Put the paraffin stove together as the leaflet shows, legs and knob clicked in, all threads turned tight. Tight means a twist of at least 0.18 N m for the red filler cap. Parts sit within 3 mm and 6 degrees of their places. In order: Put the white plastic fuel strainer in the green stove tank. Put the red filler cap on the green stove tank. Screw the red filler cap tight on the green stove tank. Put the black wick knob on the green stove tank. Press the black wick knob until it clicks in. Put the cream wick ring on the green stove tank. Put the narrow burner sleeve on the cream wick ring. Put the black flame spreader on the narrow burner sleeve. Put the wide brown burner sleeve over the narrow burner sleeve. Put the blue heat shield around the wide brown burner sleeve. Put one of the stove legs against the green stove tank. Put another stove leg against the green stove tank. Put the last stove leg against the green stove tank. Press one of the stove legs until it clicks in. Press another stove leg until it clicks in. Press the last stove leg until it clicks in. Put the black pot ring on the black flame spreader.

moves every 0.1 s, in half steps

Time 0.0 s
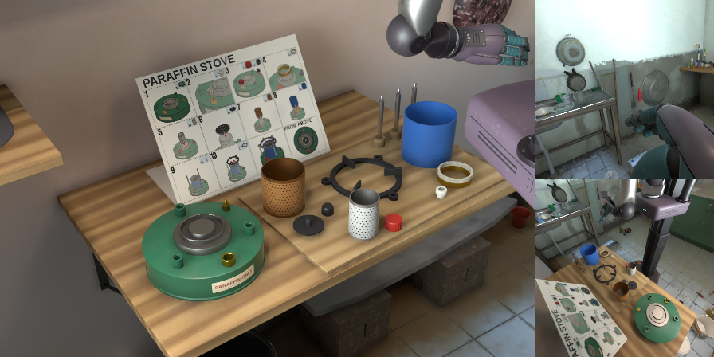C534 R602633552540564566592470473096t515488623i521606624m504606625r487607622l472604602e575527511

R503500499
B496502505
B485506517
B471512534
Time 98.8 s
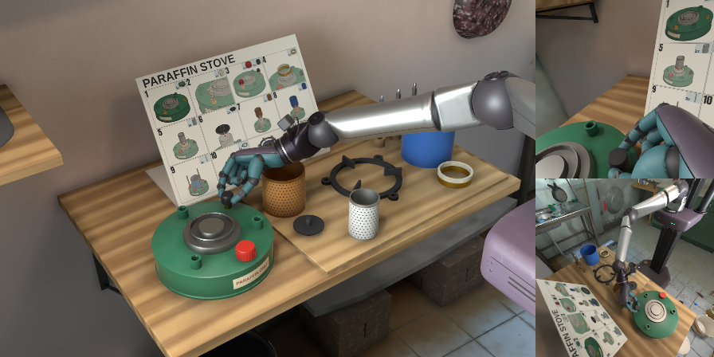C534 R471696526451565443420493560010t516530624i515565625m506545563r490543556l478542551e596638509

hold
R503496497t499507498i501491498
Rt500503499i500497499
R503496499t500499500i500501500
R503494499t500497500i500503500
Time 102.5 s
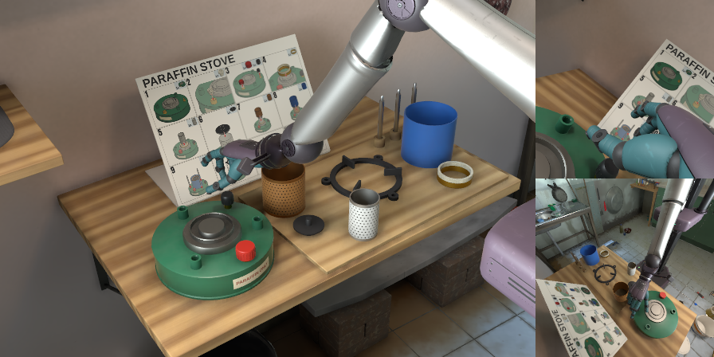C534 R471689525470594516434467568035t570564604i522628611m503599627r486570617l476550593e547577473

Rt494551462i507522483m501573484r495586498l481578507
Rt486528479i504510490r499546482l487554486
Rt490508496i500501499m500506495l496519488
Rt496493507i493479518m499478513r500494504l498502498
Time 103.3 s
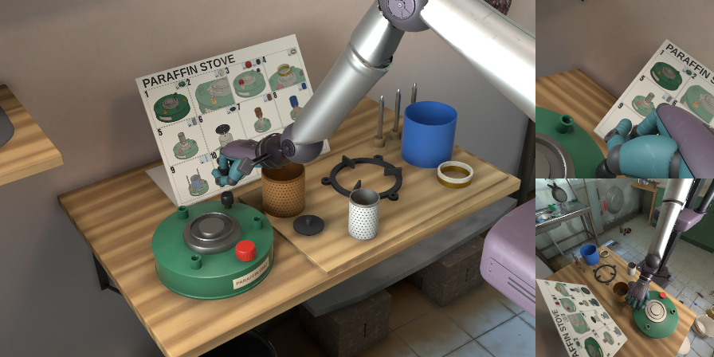C534 R471689525470594516434467568000t535561586i517558627m505546587r489543586l471546587e547577473

Rt481477493m501494480r502489471l510481464
Rt492491497i500498499m500499494
Rt497498498i500497499m500500498r500500494l501500495
R503502499t498498499i501494498
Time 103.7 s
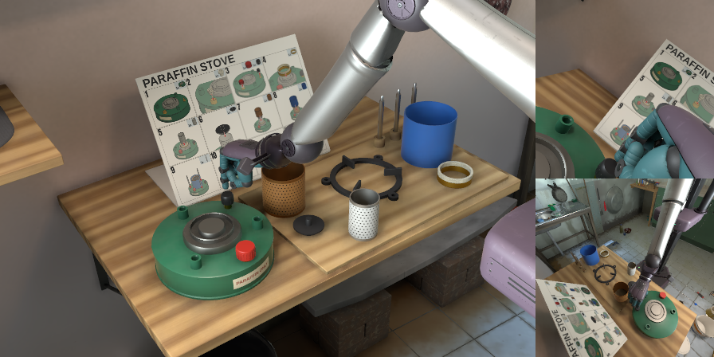C534 R471689525470594516434467568000t523546581i517552626m506544575r490540568l478538560e547577473

R501510496t498498499i500496499
R501516496i501496499
R501516496i500498500
R503516499i500499500
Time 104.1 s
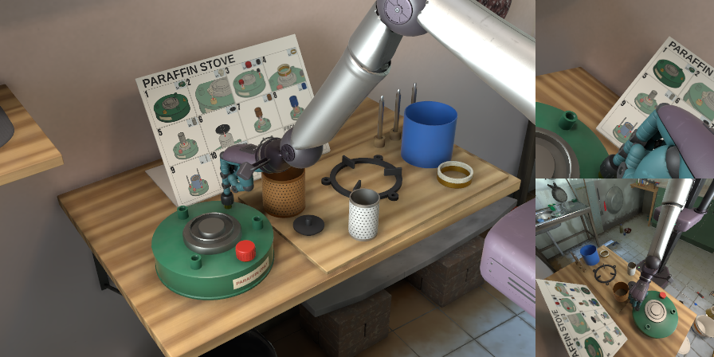C534 R471692524470594516434467568000t521544581i517548625m506544575r490540566l478538560e547578473

R503514499
R503516499
R504522499
R504528499i500501500
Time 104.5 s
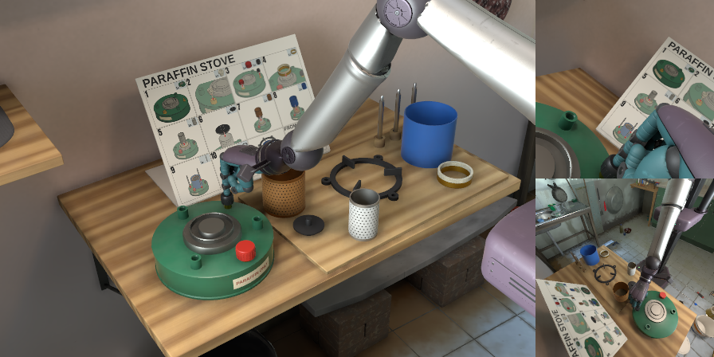C534 R470692525469593517434466567000t521544581i517547624m506544575r490540566l478538560e546580473

R505534497
R506536496
Ri499503501
Ri499504502
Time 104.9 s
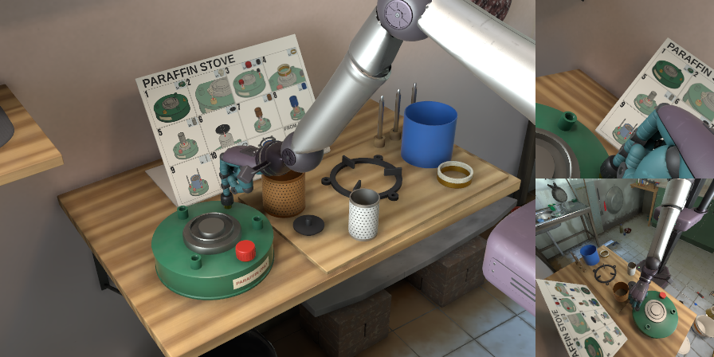C534 R470692525468593518435465567000t521544581i517546624m506544575r490540566l478538560e546581474

Ri499505502
Ri499503501
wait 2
R505514497
R509492499497502497500
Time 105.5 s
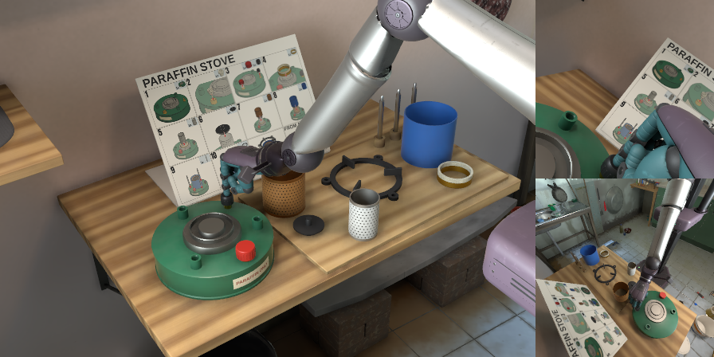C534 R470693525468593518435465567000t521544581i517547624m506544575r490540566l478538560e546580474

R528464503492510497500
R554440509489520503500
R589432517485530508500
R618446520484538510500i500499500
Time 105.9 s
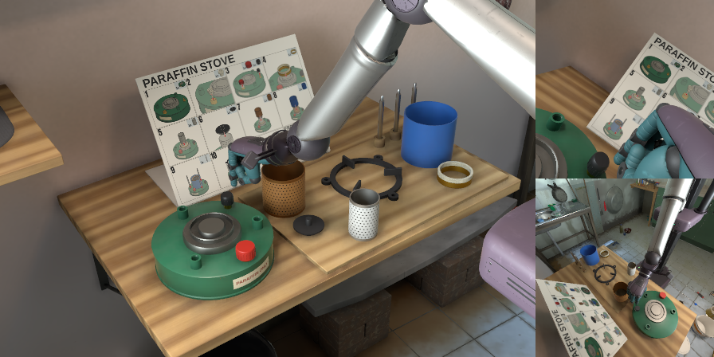C534 R475688525470594516439468573000t521544581i517549625m506544575r490540566l478538560e550572472

R635472524482544511500
R643490526481546513500
R647500526482546515500
R649504526484546516500
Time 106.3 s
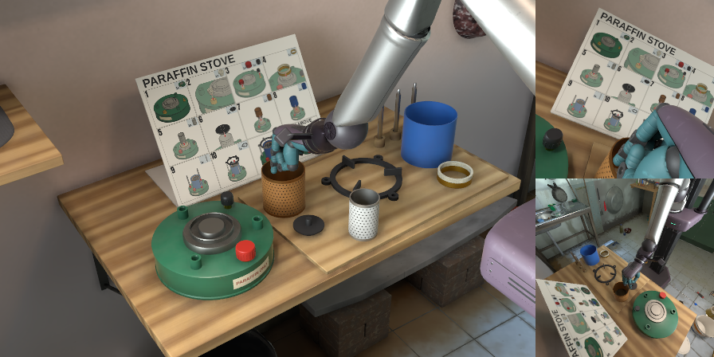C534 R498683530466593514463473589000t521544581i517548624m506544575r490540566l478538560e558564475

R652506525484546516500
R652508525485546518500
R650508524487544519500
R650508524487544519500
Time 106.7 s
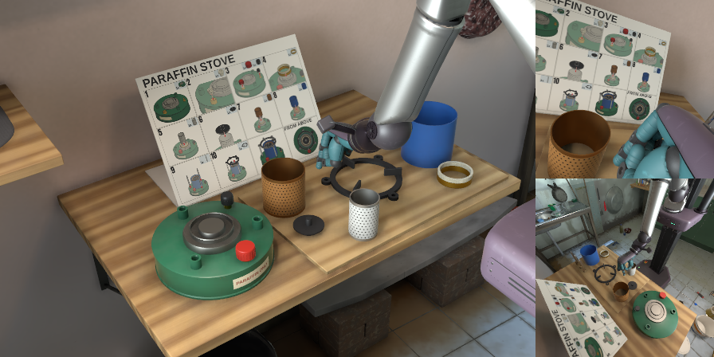C534 R518684534462591515485478596000t521544581i517547624m506544575r490540566l478538560e568561482

R650508524489544520500
R651510522491546522500
R651510522492546523500
R651510522492546523500
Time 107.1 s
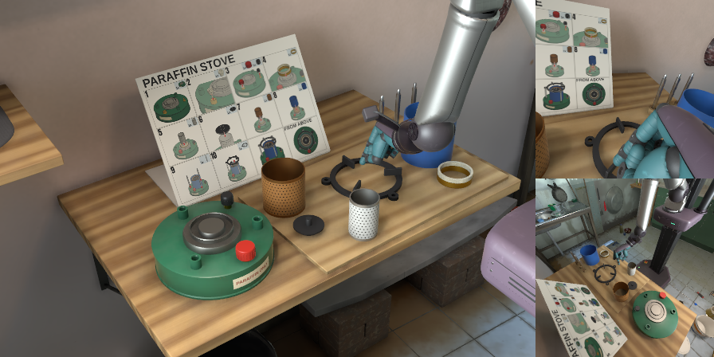C534 R544686539455587521515484598000t521544581i517547624m506544575r490540566l478538560e580561489

R651510522495546522500
R651510522497546522500
R649510522499546523500
R649510522501546523500
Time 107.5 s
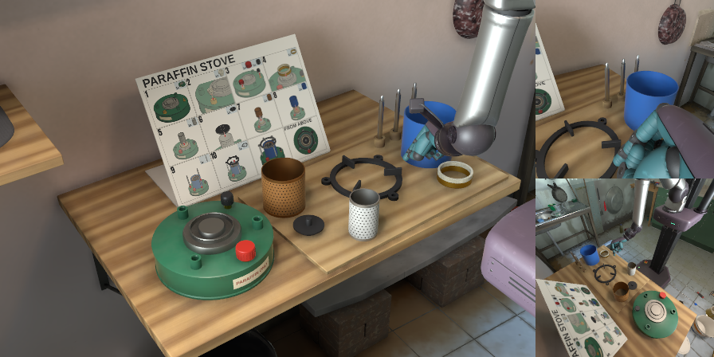C534 R568687543451582531540490591000t521544581i517547624m506544575r490540566l478538560e593563495

R649510522501546523500
R649510520503546522500
R643510520504544520500
R633514519506542521500
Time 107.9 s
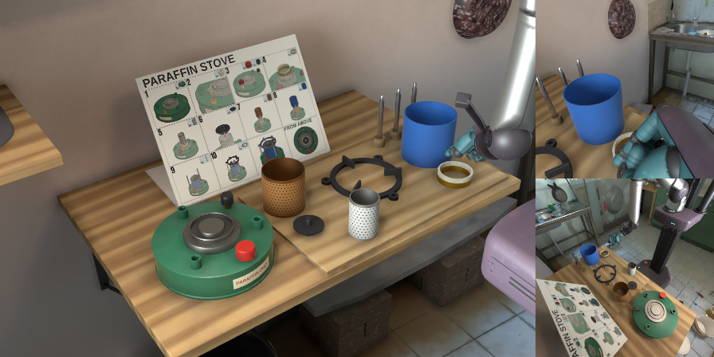C534 R591688547451575544562496578000t521544581i517547624m506544575r490540566l478538560e607566500

R608524519505536516500
R580532520506528515500
R544538519503518509500
R517536518503510505500
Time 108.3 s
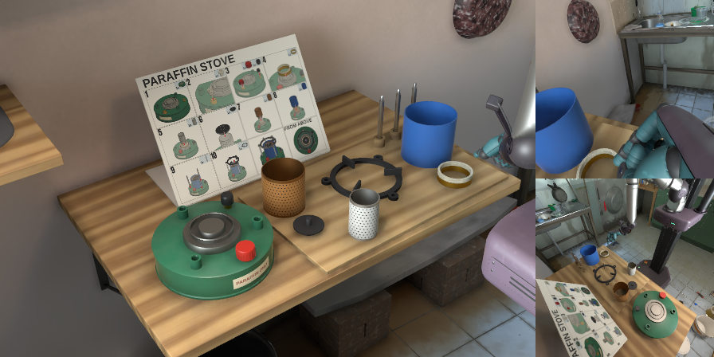C534 R605693551453570554575500566000t521544581i517547624m506544575r490540566l478538560e616572503

R502526513
hold
hold
hold
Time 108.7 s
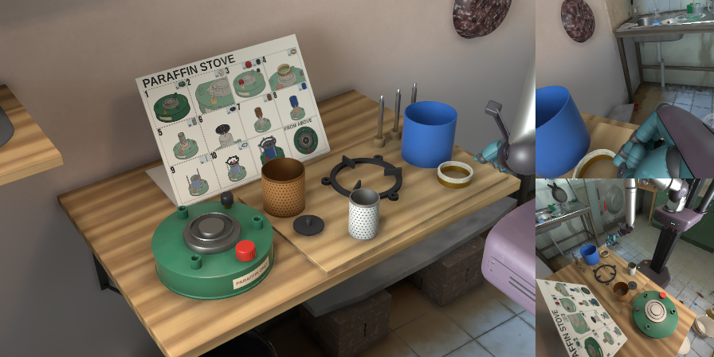C534 R605696553453569555576500565000t521544581i517547624m506544575r490540566l478538560e616576505

hold
hold
hold
R499498497
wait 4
Rt500500508i499509503
Rt498492529i497528505
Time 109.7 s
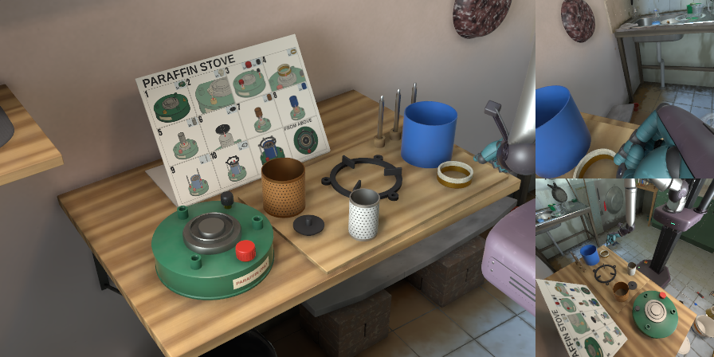C534 R605696553453569555576500565000t521544586i517552626m506544575r490540566l478538560e616576505

Rt496468542i497546502
Rt495449532i499547497
Rt496455513i500532495l501501500
Rt498473499i501515496
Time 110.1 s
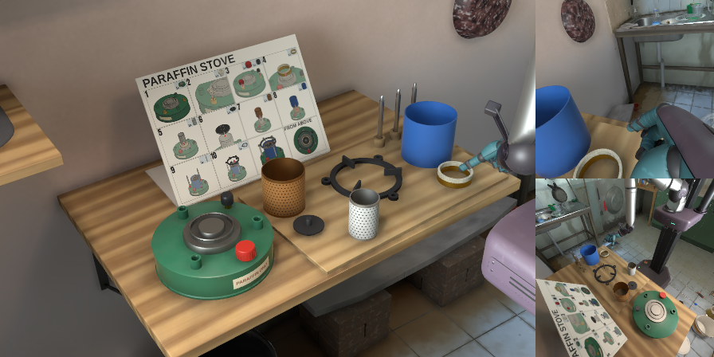C534 R605696553453569555576500565065t515494625i515603625m506544575r490540566l478539560e616576505

hold
hold
hold
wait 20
R492512506t500506502i500499501
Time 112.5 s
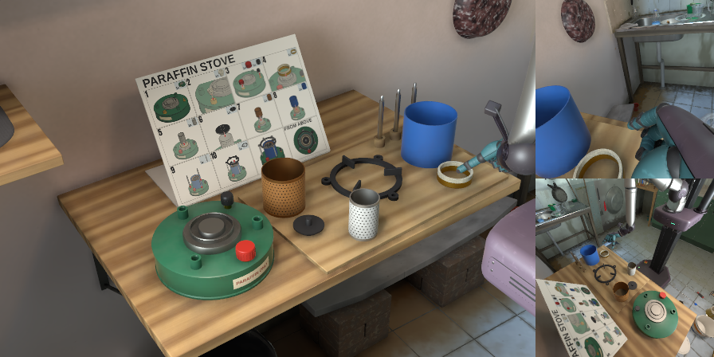C534 R605696553453569555576500565071t515488623i515604624m506544575r490540566l479539560e616576505

R485524514t500511503i500494502m500500498r500501499l500500499
R479538520t500504501i500497501m500500499r500501500l500499500
R475544523
R477542524m500500501
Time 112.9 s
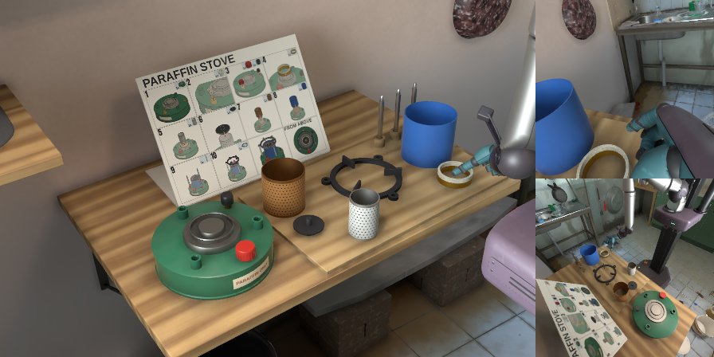C534 R603700555453569555576500565062t515495625i515600626m506544574r490541566l478539559e614581507

R480538523
R480536521l500501500
R481534519t500505500i500497500
R484530518
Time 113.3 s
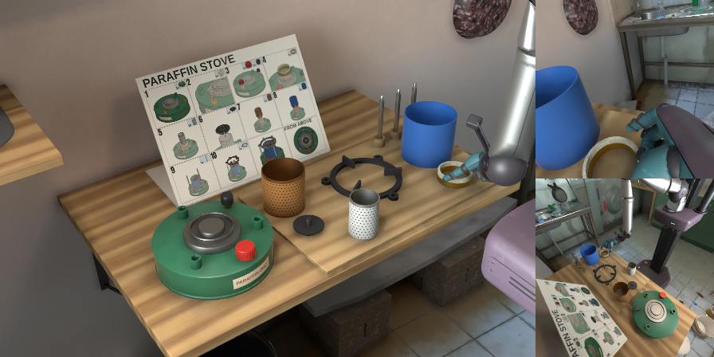C534 R599707559453569555576500565062t515495625i515599626m506544574r490541566l478539560e611587510

R487524515t500505500i500496500r500499500
R491516510t500504500i500496500l501500500
Rt500504500i500496500
Rt500504500i500496500
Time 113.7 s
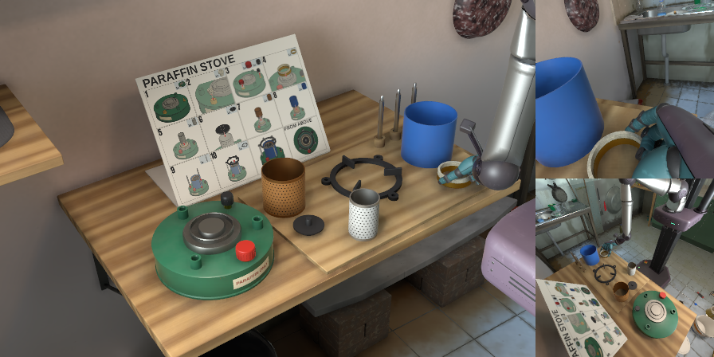C534 R597711562453569555576500565053t515501625i516594626m506544574r490540566l479539560e610590511

Rt500504500i500501500
Rt500499500i499500500
Rt500505500i500494500m500500499r500500499l500500499
Rt500511501i500488501m500500497r500500497l500500497
Rt500515500i500485501
Rm500500497r500500497l501500497
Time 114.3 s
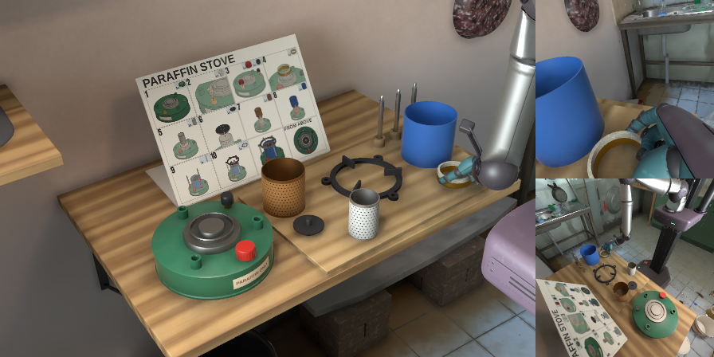C534 R597711562453569555576500565049t515504625i515592626m506544572r490540564l479539557e610590511

Rt500515500i501485501m500500497r500500497
R501496498i501485500m500500497r500500497l501501498
R496482494500498500500m500500497r500500497l500500498
R484464491500496500500m500500497r500500497l500500498
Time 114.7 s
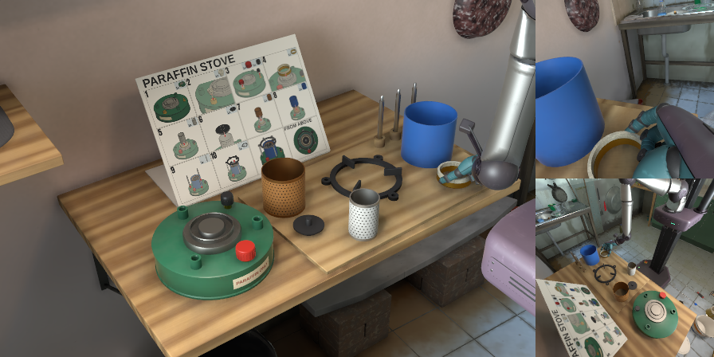C534 R597710561453569555576500565049t515504625i516591626m506544568r490540560l479540554e610590510

R462442481502490501500
R440428472500484500500m500500497r500501498l500501498
R419418465500478500500
R408412459500476500500m500500497
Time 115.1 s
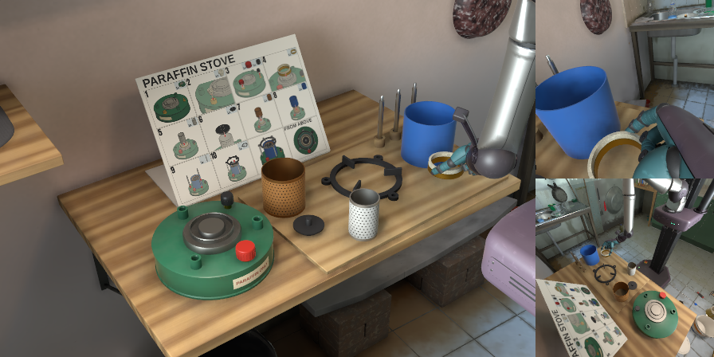C534 R589700558449569551571500570049t515504625i516591626m506544565r490540558l479541552e607580507

R401410455500474500500m500501498r500501499l500501499
R396412453502474501500
R390422449500472500500
R385434447500472500500t501515500r499501499
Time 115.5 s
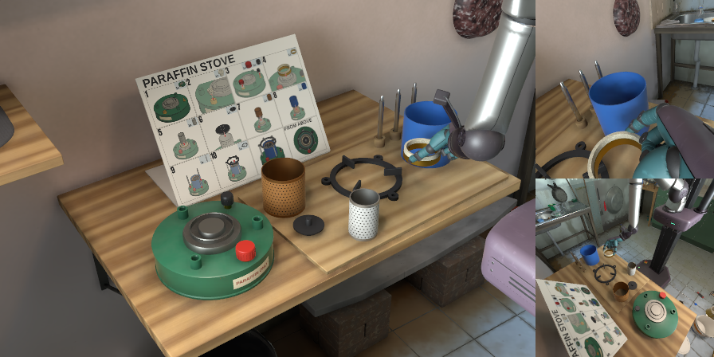C534 R573687551443569544561500579049t515504625i516591626m506545563r490541557l478542551e601567500

R377450445500472500500
R373466443500472500500
R370480442499472502500
R370488442499472502500
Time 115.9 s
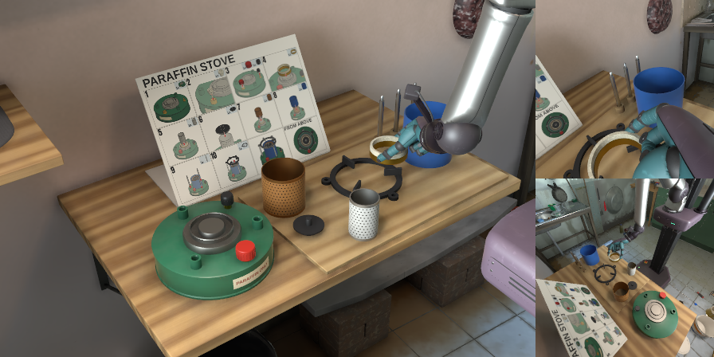C534 R553680542437570535548500588049t515504625i516591626m506545563r490542556l478542551e593562495

R370492442501472503500
R370496440502472501500
R368498440500474500500
R368498440500474500500
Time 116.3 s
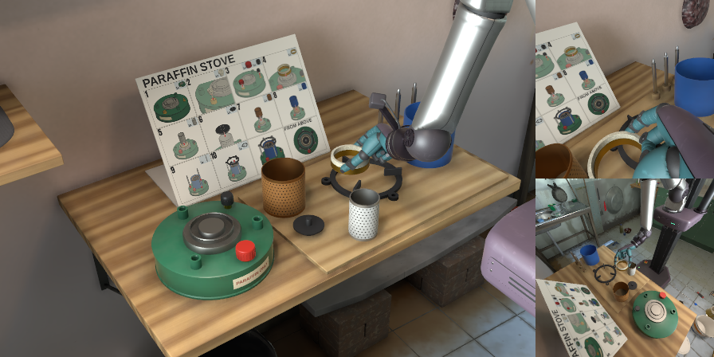C534 R531680532432569525534500594049t515504625i516591626m506545563r490542556l478542551e584563492

R368496442500474500500
R370496440500474500500
R370496442500474500500
R368496442499472502500t502514500r500501499
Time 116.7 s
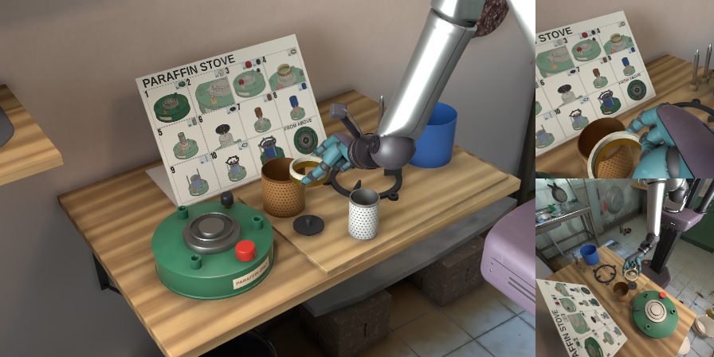C534 R510680523429569515521500598049t515504625i516591626m506545563r490542556l478542551e574564488

R370496442500472500500
R370496440500472500500
R370498440500474500500
R370502442499474502500
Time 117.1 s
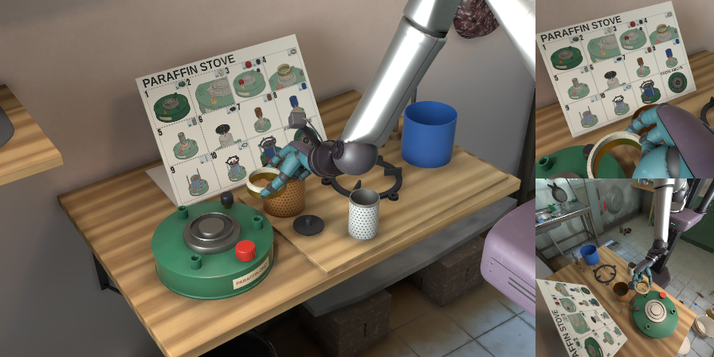C534 R489679513428569504506500600049t516504625i515591626m506545563r490542556l478542551e565567484

R377510445499474502500
R388520450500476500500
R410532460500480500500
R430540469500484500500
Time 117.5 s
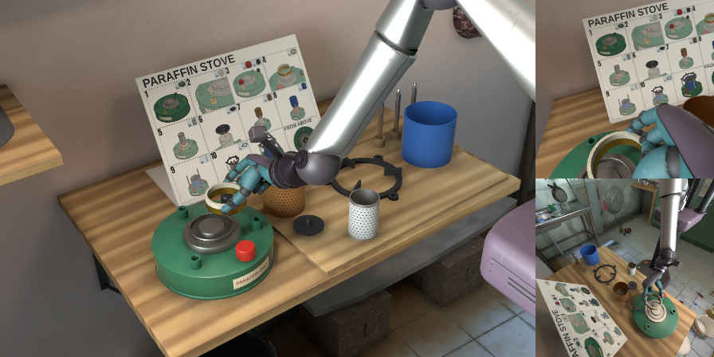C534 R470682505428569495493500600049t516504625i515591626m506545563r490542556l478542551e557573481

R456542479499488502500
R475538486
R490526492
R497512495502498501500
